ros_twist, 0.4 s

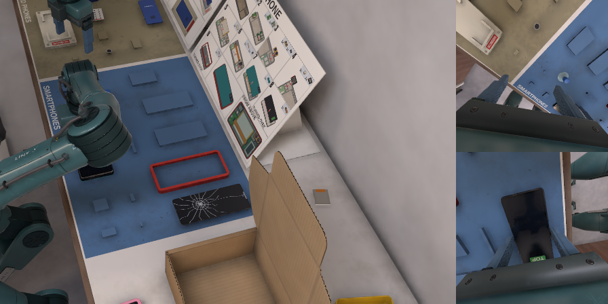R 336 7 26, 0 -1 -100, -100 -1 0, 75. L 366 266 128, 0 -1 -100, 49 -87 0, 92. Base. Camera 210 -1015 1151, 28 60 -75, 94 -35 8

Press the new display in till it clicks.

right_twist: {linear: {x: 0.000, y: 0.000, z: 0.002}, angular: {x: 0.00, y: 0.00, z: 0.00}}
right_gripper: {position: 0.042}
left_twist: {linear: {x: 0.000, y: 0.000, z: 0.000}, angular: {x: 0.00, y: 0.00, z: 0.00}}
left_gripper: {position: 0.092}
cmd_vel: {linear: {x: 0.000, y: 0.000}, angular: {z: 0.000}}
